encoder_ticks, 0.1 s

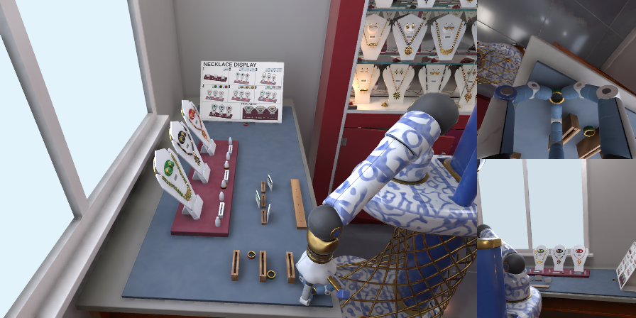R joints -68 55 -29 83 32 50 29, 410 411 871, 0 0 -100, 100 -1 0, 17, tips 0 -16 132, 15 8 132, -14 8 132. Torso joints 585. Base. Camera 563 904 1602, 5 -83 -55, -100 -6 -1
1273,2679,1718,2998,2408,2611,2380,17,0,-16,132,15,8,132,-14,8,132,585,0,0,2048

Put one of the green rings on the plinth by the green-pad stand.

1263,2660,1693,3000,2412,2637,2372,2,0,-11,129,6,4,127,-6,4,127,586,0,0,2048
